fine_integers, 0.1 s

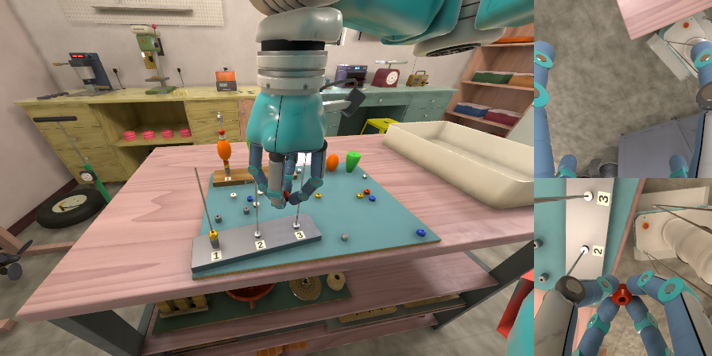R 297 -161 189, 0 -1 -100, -63 78 0, 13, tips 0 -14 124, 13 0 124, 0 12 124, -14 0 124. L 476 258 403, 0 0 -100, 0 -100 0, 126, tips 0 73 123, 73 0 123, 0 -73 123, -73 0 123. Base. Head -32 34. Camera 152 -46 341, 70 -43 -57, -52 -85 0
29715,-16123,18891,10499,-29580,88,1255,0,-1394,12374,1341,0,12360,0,1201,12371,-1354,0,12366,47620,25839,40307,-31409,-43,52,12610,0,7272,12312,7280,0,12308,0,-7278,12309,-7280,0,12308,0,0,0,-5506,6013

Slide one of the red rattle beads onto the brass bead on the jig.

32823,-13182,21646,10598,-29539,76,0,0,-1229,12273,1088,0,12256,0,1001,12271,-1155,-100,12266,47606,25829,40314,-31413,-44,58,12610,0,7273,12312,7280,0,12308,0,-7278,12309,-7280,0,12308,-1,0,-2,-5495,6011
